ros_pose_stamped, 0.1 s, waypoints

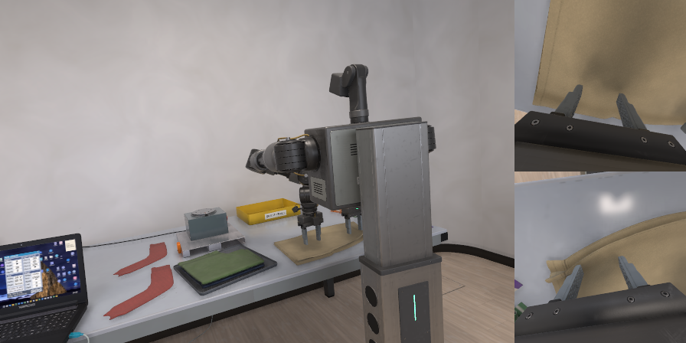R 357 -129 54, 0 0 -100, -26 97 0, 65. L 329 102 54, 0 0 -100, 26 -96 0, 63. Base. Camera -900 597 545, 97 -22 -12, -23 -97 -11
right_pose: {position: {x: 0.3566, y: -0.1294, z: 0.0537}, orientation: {x: -0.132, y: 0.991, z: -0.001, w: 0.002}}
right_gripper: {position: 0.0645}
left_pose: {position: {x: 0.3292, y: 0.1023, z: 0.0543}, orientation: {x: 0.991, y: 0.133, z: 0.000, w: 0.000}}
left_gripper: {position: 0.0627}
base: {forward: 0.0000, left: 0.0000, turn_left: 0.000}

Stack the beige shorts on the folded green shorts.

right_pose: {position: {x: 0.3415, y: -0.1245, z: 0.0572}, orientation: {x: -0.142, y: 0.990, z: 0.002, w: -0.004}}
right_gripper: {position: 0.0595}
left_pose: {position: {x: 0.3709, y: 0.0994, z: 0.0593}, orientation: {x: 0.990, y: 0.140, z: -0.002, w: -0.004}}
left_gripper: {position: 0.0583}
base: {forward: -0.0011, left: 0.0000, turn_left: 0.000}
